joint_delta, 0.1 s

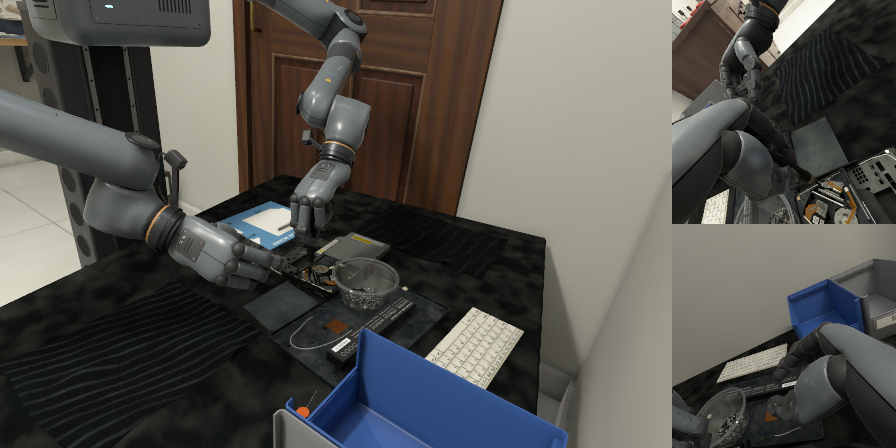R joints 30 61 -70 109 144 28 -9, 518 -95 642, 30 82 -49, 94 -35 0, 8, tips 17 29 123, 25 64 125, 6 44 75, -13 40 67. L joints 44 52 -76 106 72 -34 -27, 480 46 618, 6 -2 -100, -12 99 -2, 7, tips 16 -34 123, 24 -57 124, 6 -59 124, -14 -43 56. Torso joints 527. Base. Camera 883 -468 960, -50 74 -44, 81 59 7

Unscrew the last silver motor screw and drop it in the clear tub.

R500500500501501501499499t499500500i500500500m500500500r500500500 L398487555532235485775493t506465483i499518492m500521488r500500500 B500500500
